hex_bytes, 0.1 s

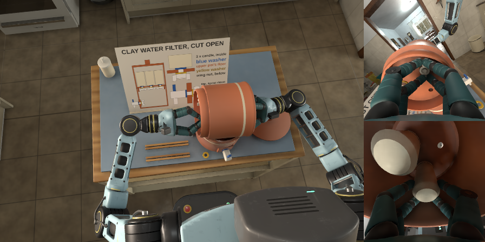R 179 839 299, -92 -19 -33, 4 81 -59, 39, tips 18 -25 130, 19 31 130, -19 23 130, -19 -16 131. L 55 835 285, 100 4 9, 5 60 -80, 0, tips 19 3 129, 19 -10 131, -19 -3 129, -19 11 131. Base. Camera 1941, 0 95 32, 100 0 0

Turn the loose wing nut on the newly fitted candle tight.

8047FF800800800800C8B800800800800800800800800800800800800800800800800800800FF580080080080080E7EA800800800800800800800800800
